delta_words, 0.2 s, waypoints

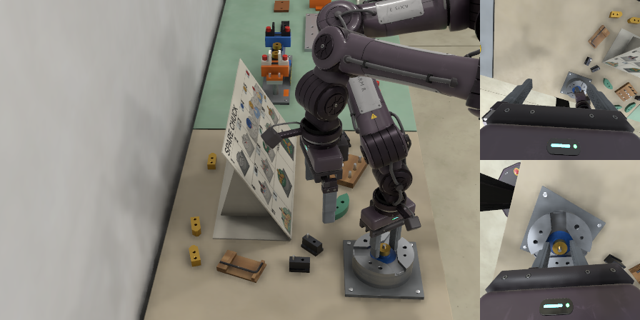R 262 1088 1079, 0 100 0, -89 0 -45, 39. L 100 794 927, 0 100 0, -16 0 99, 110. Base. Camera 1161, -3 61 79, 100 5 0

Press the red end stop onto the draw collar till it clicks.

R up 3 tipaway 0 L right 0 B500500500
